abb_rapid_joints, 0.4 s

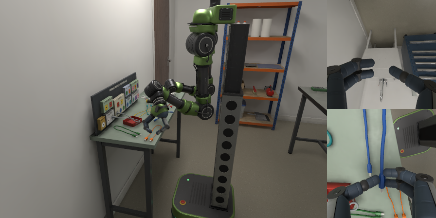R joints -47 -11 120 -34 -83 -124, 366 -10 925, 5 3 -100, -98 21 -4, 6, tips 0 -11 127, 12 12 130, -12 12 130. L joints 36 -12 136 -59 -115 -65, 253 519 1050, 13 58 -80, -98 21 -1, 27, tips 0 23 129, 12 -21 131, -12 -21 131. Torso joints 703. Base. Camera -31 1380 1544, 24 -90 -37, -97 -26 0
T_ROB_R: MoveAbsJ [-46.7,-11.3,120.4,-34.1,-83.4,-124.4], vmax, fine, tool0;
T_ROB_R: g_MoveTo 5.8;
T_ROB_R: Set_thumb [0.0,-11.2,127.2];
T_ROB_R: Set_index [11.5,11.6,129.9];
T_ROB_R: Set_middle [-11.5,11.8,130.4];
T_ROB_L: MoveAbsJ [35.7,-12.5,136.5,-59.1,-114.9,-64.8], vmax, fine, tool0;
T_ROB_L: g_MoveTo 26.6;
T_ROB_L: Set_thumb [0.0,22.5,129.3];
T_ROB_L: Set_index [11.5,-21.3,130.9];
T_ROB_L: Set_middle [-11.5,-21.0,130.6];
Set_torso [702.5];
Set_base [0.0,0.0,0.0];

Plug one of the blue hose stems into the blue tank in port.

T_ROB_R: MoveAbsJ [-52.9,-8.7,133.2,-46.8,-96.7,-123.9], vmax, fine, tool0;
T_ROB_R: g_MoveTo 0.0;
T_ROB_R: Set_thumb [0.0,-1.0,120.9];
T_ROB_R: Set_index [11.5,3.6,125.3];
T_ROB_R: Set_middle [-11.5,1.9,124.8];
T_ROB_L: g_MoveTo 26.7;
T_ROB_L: Set_thumb [0.0,22.4,129.2];
T_ROB_L: Set_index [11.5,-21.3,131.0];
T_ROB_L: Set_middle [-11.5,-21.3,130.6];
Set_base [0.0,-0.2,0.0];
